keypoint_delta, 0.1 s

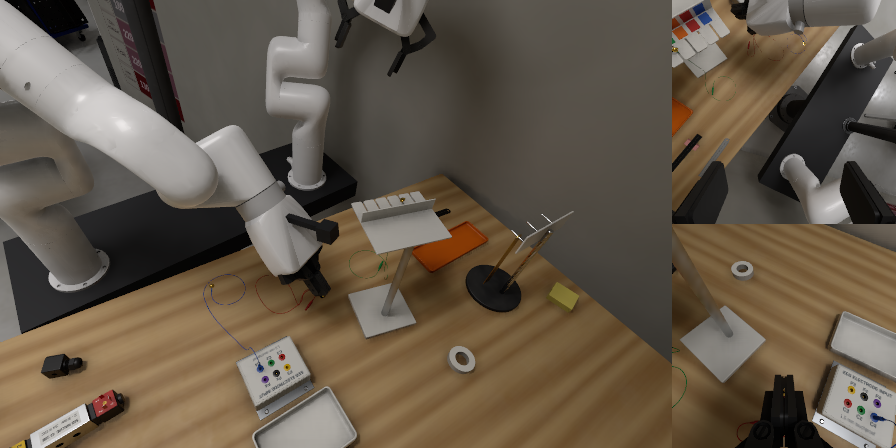R 9 498 331, 57 70 -42, -51 -9 -85, 1. L 71 225 601, -34 92 -19, -91 -28 30, 89. Camera 634, 6 73 68, 100 -9 0

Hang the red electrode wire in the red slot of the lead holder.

R501482556498479463499479473 L500500500500500500500500500
